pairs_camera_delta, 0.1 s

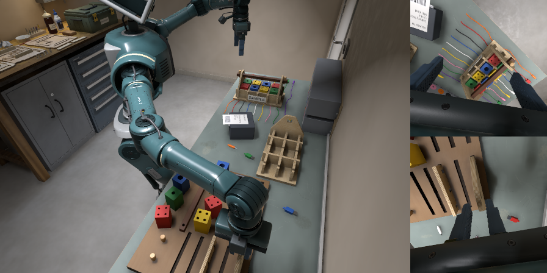R 83 271 586, 3 76 65, 93 21 -30, 24. L 156 -414 1154, 3 76 65, -8 -64 76, 110. Base. Camera 1599, -3 -76 -65

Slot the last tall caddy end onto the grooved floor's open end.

R: position x=+0 y=+3 z=+3 | base forward=+0 left=+0 turn_left=+0.0
